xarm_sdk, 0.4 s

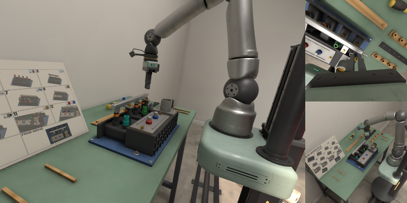R 436 -17 191, 0 0 -100, 61 -79 0, 9. Base. Camera 135 655 311, 35 -90 -26, -91 -39 12
arm.set_servo_cartesian([435.7, -17.1, 190.8, 179.9, 0.0, 37.8])
arm.set_gripper_position(70)
base.move(0.0, 0.0, 0.0)

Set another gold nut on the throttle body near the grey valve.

arm.set_servo_cartesian([375.9, -5.6, 129.5, 180.0, 0.0, 39.6])
arm.set_gripper_position(3)
